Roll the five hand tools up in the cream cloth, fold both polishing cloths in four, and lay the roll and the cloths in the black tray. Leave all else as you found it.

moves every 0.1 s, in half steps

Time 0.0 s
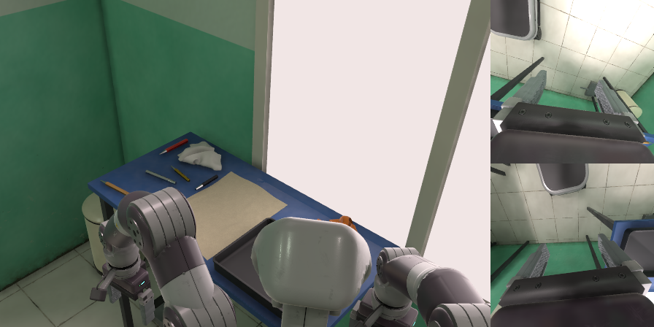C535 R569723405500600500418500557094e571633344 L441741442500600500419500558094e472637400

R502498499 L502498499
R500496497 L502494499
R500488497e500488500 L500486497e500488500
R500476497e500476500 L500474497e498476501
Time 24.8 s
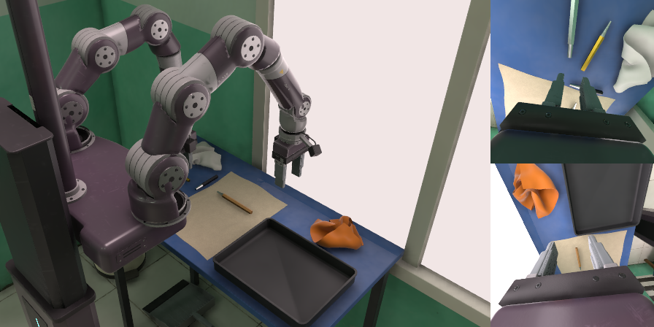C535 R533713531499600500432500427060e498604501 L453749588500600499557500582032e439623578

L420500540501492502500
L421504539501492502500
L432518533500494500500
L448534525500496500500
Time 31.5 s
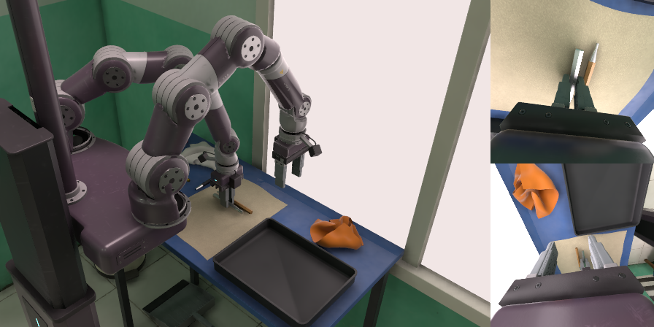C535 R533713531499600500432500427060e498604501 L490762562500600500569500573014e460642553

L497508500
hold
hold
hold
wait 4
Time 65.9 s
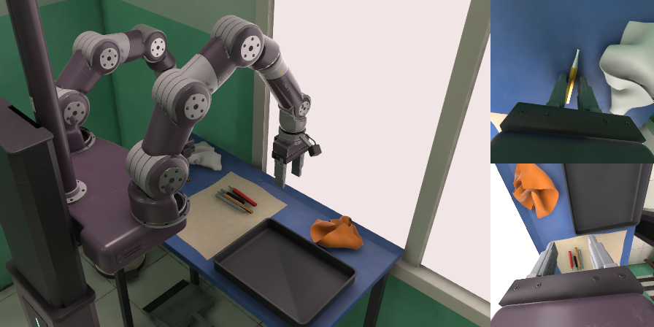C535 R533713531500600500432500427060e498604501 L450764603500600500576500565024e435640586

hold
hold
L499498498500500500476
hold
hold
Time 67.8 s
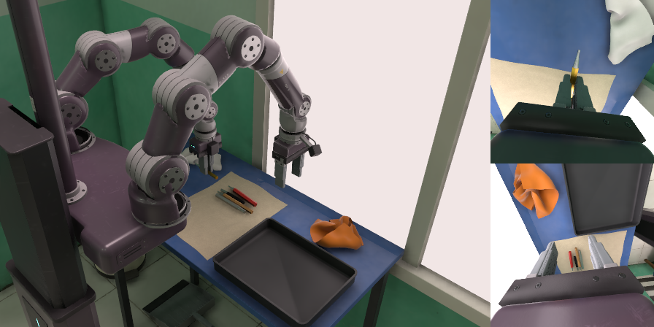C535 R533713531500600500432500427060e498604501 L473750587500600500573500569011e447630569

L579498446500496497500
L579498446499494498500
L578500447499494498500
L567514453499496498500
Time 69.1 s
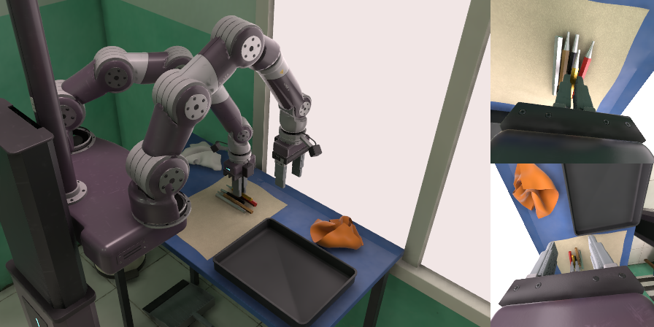C535 R533713531499600500432500427060e498604501 L500757569500600500569500573011e460644556

L498502501
L498504501
L497504502
L497506502
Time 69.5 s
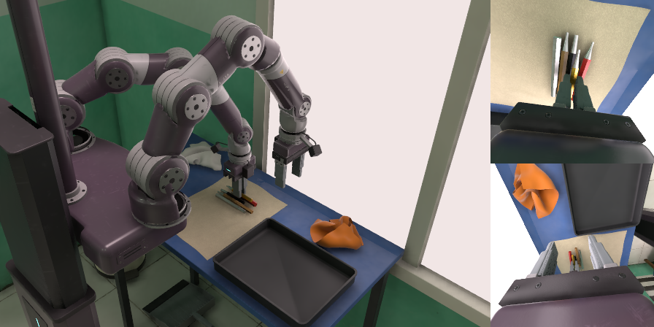C535 R533713531499600500432500427060e498604501 L500758570500600500569500573011e460645557

L498506501
L500506503
L500506503
L498506501
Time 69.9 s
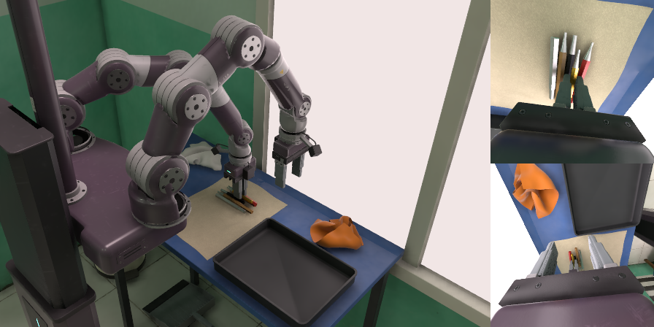C535 R533713531499600500432500427060e498604501 L500760570500600500569500573011e460647557

L497506502
L497506502
L498504501500498500500
L497498500500500500500
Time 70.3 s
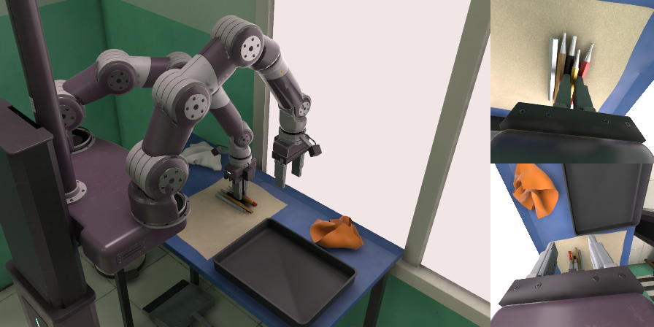C535 R533713531500600500432500427060e498604501 L500761570500600500568500573011e460648557

hold
hold
hold
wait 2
L497498500498498501507
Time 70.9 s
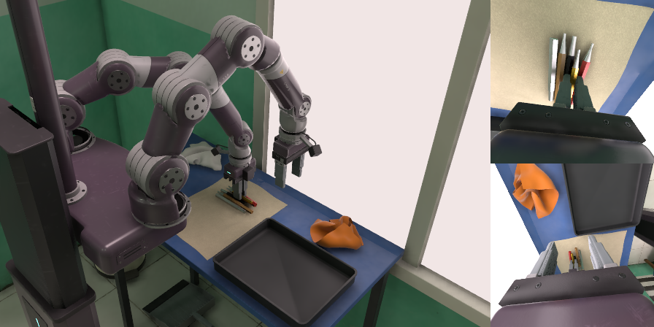C535 R533713531499600500432500427060e498604501 L500761570500600500569500573011e460648557

L497498500498498501510
L497496500500500500508
hold
L499498498
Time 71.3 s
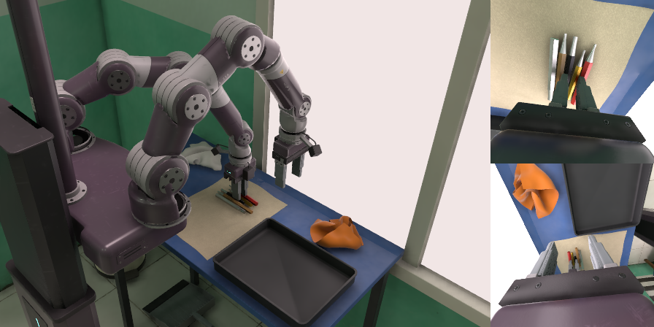C535 R533713531499600500432500427060e498604501 L500761570500600500568500573019e460648557

hold
hold
hold
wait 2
R496506508500500500497 L497492500
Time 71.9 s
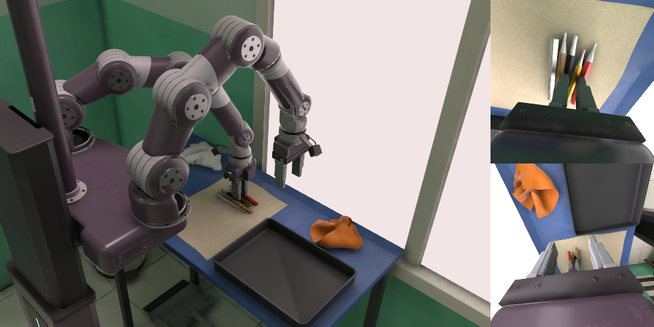C535 R533713531499600500432500427060e498604501 L500761570500600500568500573019e460648557

R495518517500500500493 L497486500500500500503
R493532531 L498478501
R490546543502500499494 L497470502
R488552550 L497468505499500498500
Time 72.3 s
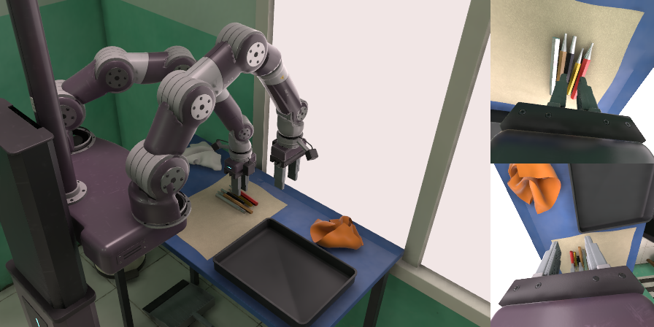C535 R532720537499600500432499427047e500610507 L500757571500600500568500573022e460644557

R486554554500500497496 L496470508499500498504
R484552558 L496474518
R483550559502500499497 L495480532
R480546562 L495488545
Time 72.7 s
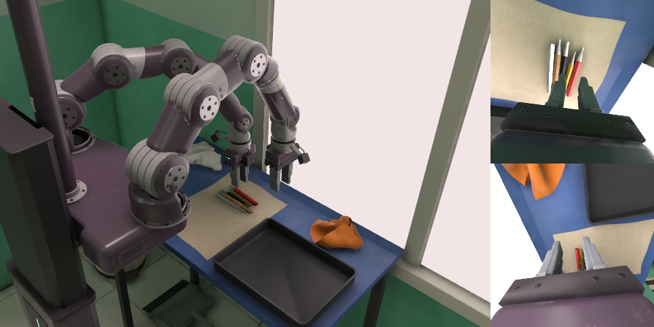C535 R529734551500600499432500427040e501621517 L500751576500600499568500573026e458640560

R478542563502500499497 L493496556500500500505
R478540566 L494498561
R476542564500500500497 L493498559503500500503
R478546560 L493504553
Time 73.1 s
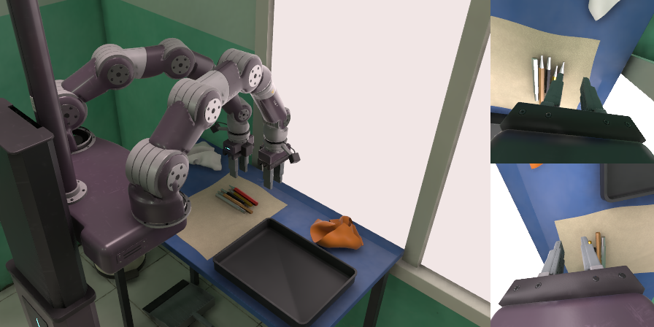C535 R525743565500600499432499427034e499632527 L499751589500600500568500573034e456643567

R482550552503500500500 L494510548
R487560535 L497524532
R492564516 L497536515
R495550504 L498532504
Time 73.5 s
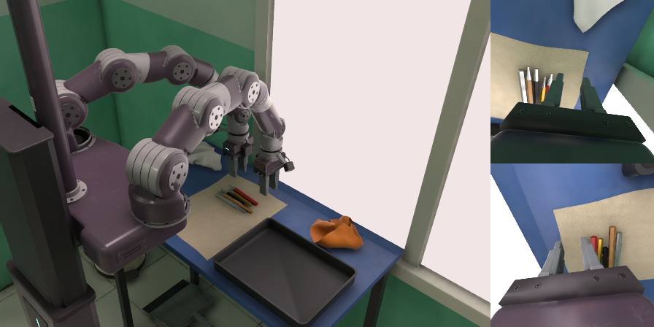C535 R523756572499600499432499427034e498646533 L498757595500600500568500573034e455649571

R499532498 L497520500
R499514498 L499508498
R499502498
hold
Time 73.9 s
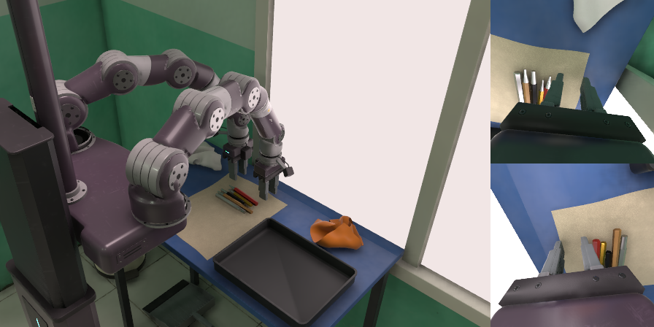C535 R523759572500600500432500427034e498649533 L499759595500600500568500573034e456652571

hold
R499502498 L499502498
R499506498 L498506497
R499512498 L498512497
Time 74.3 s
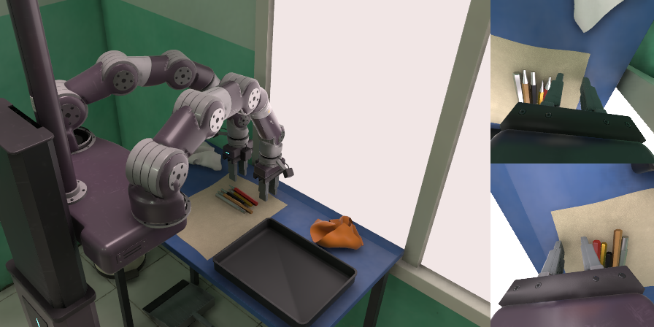C535 R523760572500600500432500427034e499650533 L498760595500600500568500573034e456653571

R500516497 L498516497
R500514497 L498514497
R499508498 L498508497
hold
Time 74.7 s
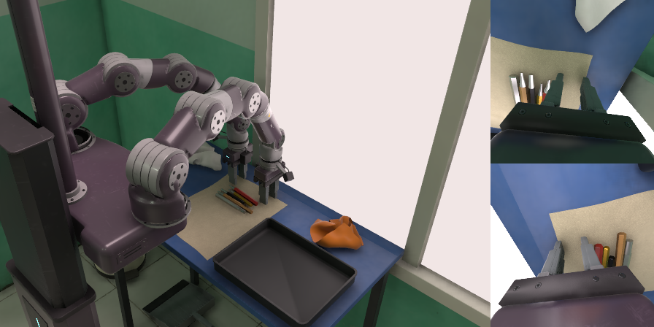C535 R523763572500600500432500427034e499653533 L498763595500600500568500573034e456655571

hold
R499498498
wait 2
R499500498 L499502498
R499504498 L499504498
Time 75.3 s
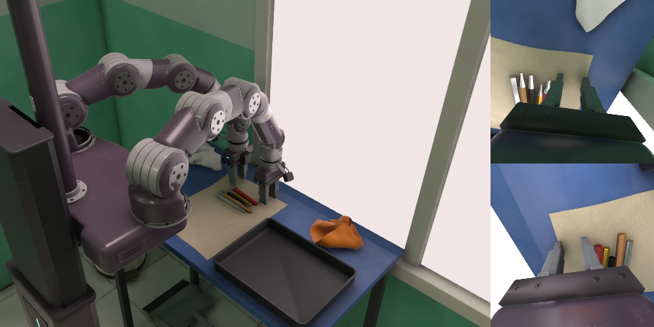C535 R523764572500600500432500427034e499653533 L498764595500600500568500573034e456655571

R499504498 L497504500
R499506498 L497504500
L500504500
R499504498 L500506500
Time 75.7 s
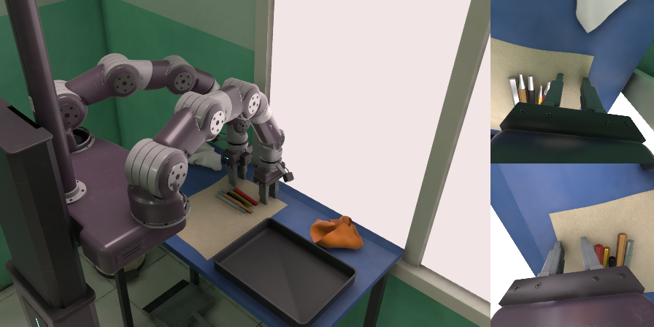C535 R523764572500600500432500427034e499654533 L498764595500600500568500573034e456657571

hold
hold
L499504498
R497504500500500500493 L499504498499500498492
R496504498
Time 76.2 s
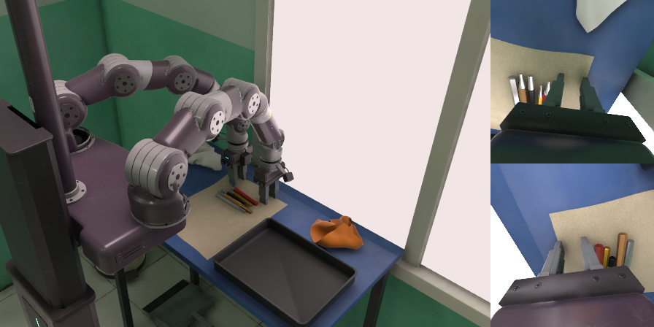C535 R523764572500600501432501427027e499654533 L498765595500600500568500573027e456657572

R496504495500500500490 L498504497500500500490
R495504494 L493504495
R494504492498500501493 L492504493500500500495
R494504492 L492504493
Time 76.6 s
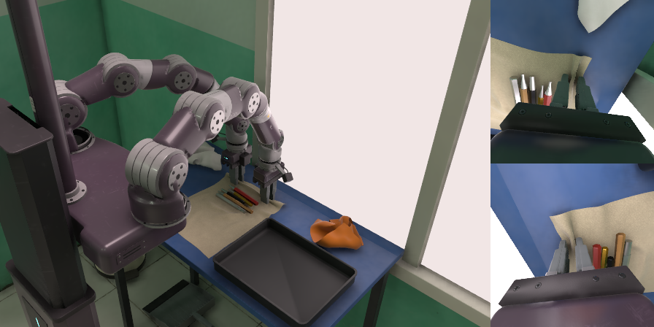C535 R522764571500600500432500427017e499653533 L498764594501600500568500573017e456656571

R494504492500500500496 L493504495500500500496
R494504492 L492504493
R494504492497500500496 L494504492498500501495
R494504492
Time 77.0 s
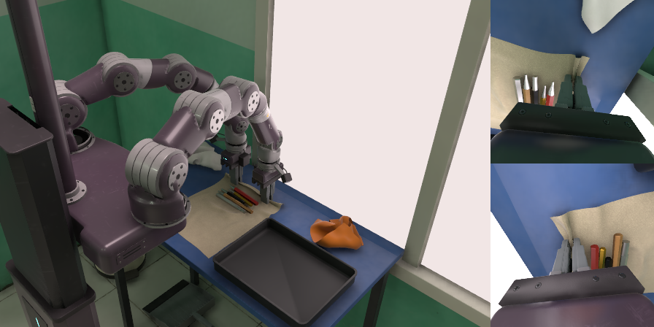C535 R522764571501600500432501427009e498652533 L497764593500600500568500573008e456655571

R494504492500500500497 L493504495500500500497
R494504492
R494506492 L492504493
R494504492 L492506493
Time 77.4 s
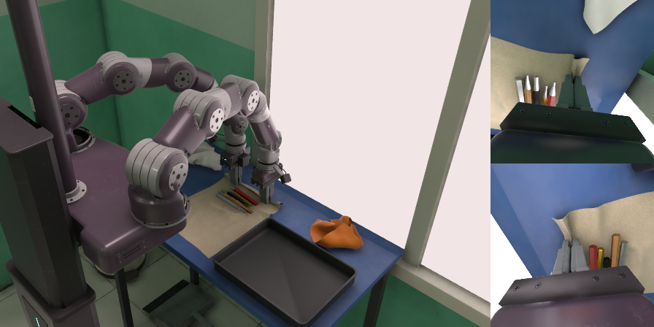C535 R521764570501600501432501427006e498652533 L497764593501600500568499573006e456655571

R494504492 L492506493
L492504493
R496506495
hold
L498506497
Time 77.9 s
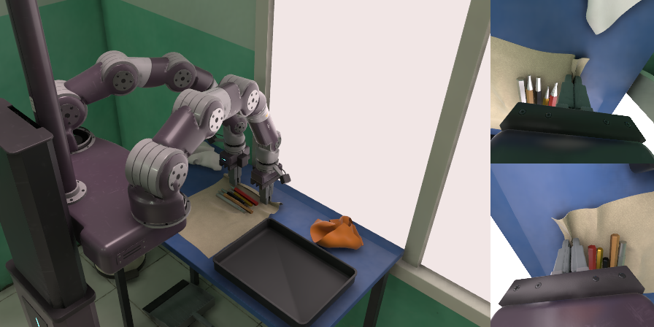C535 R521764570501600501432501427006e498651533 L496765592500600500568500573006e456654571

hold
hold
R496504495
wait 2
R496500495 L498500497
R495494494 L495494497502500499500
R495482494502500499500 L495484497503500498500
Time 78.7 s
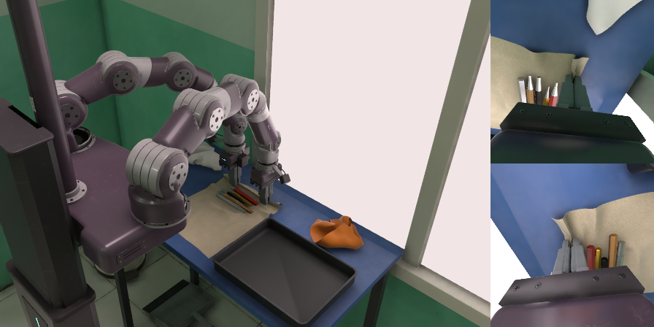C535 R520764569500600500432501427006e498651533 L496764592501600500568499573006e456653570

R496472495505498496500 L495472494505500496500
R491468492506498495500 L493468491506502495490
R489470489507500492500 L490468490508502494500
R490472487510500490500 L487472490510500490500
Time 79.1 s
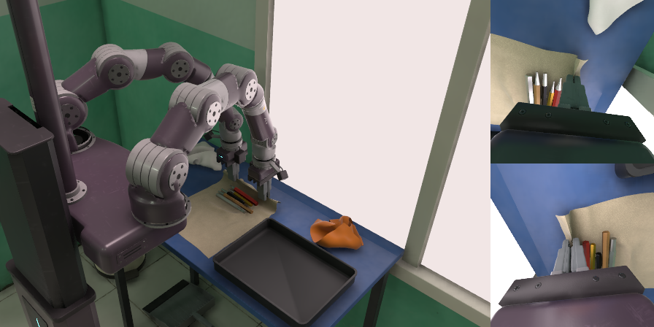C535 R519758568504600504432506427006e496643532 L495759591504600504568494573002e455645568

R489474486511500489500 L486474488513498487500
R485476484513500487500 L483476485514500489500
R484478482513500487500e484470490 L482480484514500489500
R482482481513500487500 L482484481514500489500
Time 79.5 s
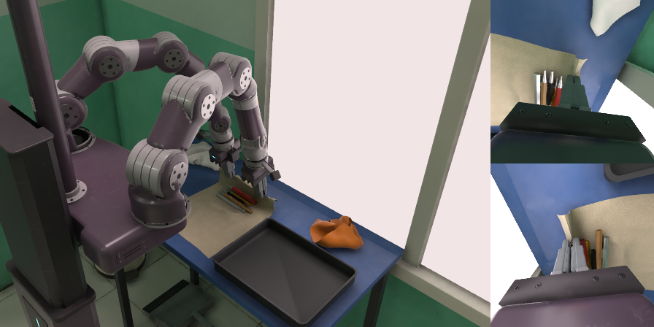C535 R516752565514598515434520428006e493634529 L492753588514598515567479571002e452637564

R481488482513500487500 L482486481515500486500
R480490480515500486500 L481490479515500486500
R477494474515500486500 L477494477515500486500
R479498476513500487500e453528430 L477498480514500489500e459518474
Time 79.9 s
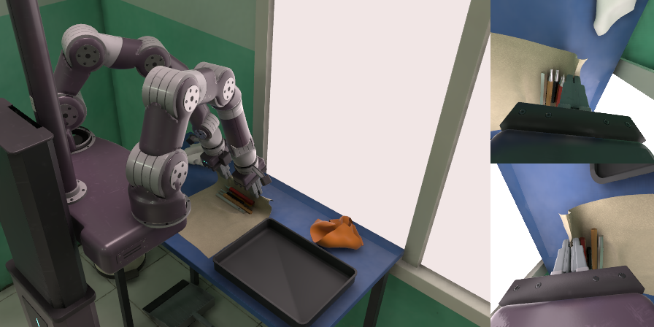C535 R513750561524594526436535431006e482637514 L488751584524594525564465568002e440638555

R483500478510500490500 L482500484513500490500
R488502481508500491500 L486500485508498491500
R490500485507502492500e489498489 L487498490508498494500
R490498487506502495500e499488506 L488500491506500495500
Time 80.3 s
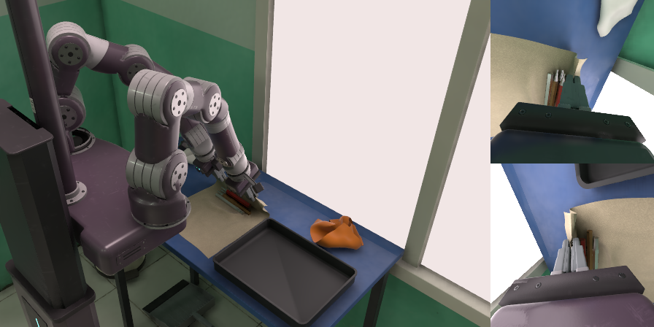C535 R510750557530590532439544434006e476640506 L485751581530590532561456566002e432641549

R491498495e501492507 L492500493505500496500
R495500497502500499500e500498503
Re501500502
hold
